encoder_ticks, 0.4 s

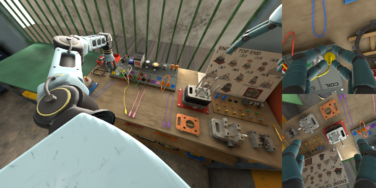R joints 126 -12 -127 23 -37 107 121, 548 -25 1226, 0 0 -100, 0 100 0, 112, tips 19 -66 131, 19 66 131, -19 66 131, -19 -66 131. L joints 96 73 -121 48 -72 83 73, 391 638 891, -16 -7 -99, -18 98 -4, 9, tips 19 13 131, 19 -12 131, -19 -13 131, -19 13 131. Torso joints 706. Base. Head 43 54. Camera 108 53 1397, 43 40 -81, 68 -74 0
3482,1915,600,2311,1629,3270,3425,112,19,-66,131,19,66,131,-19,66,131,-19,-66,131,3145,2874,667,2595,1232,2988,2874,9,19,13,131,19,-12,131,-19,-13,131,-19,13,131,706,0,0,2048,2533,2659

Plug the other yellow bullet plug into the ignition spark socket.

3483,1916,600,2314,1629,3269,3426,112,19,-66,131,19,66,131,-19,66,131,-19,-66,131,3183,2891,673,2617,1203,3017,2886,10,19,13,131,19,-13,131,-19,-13,131,-19,13,131,706,0,0,2048,2533,2659
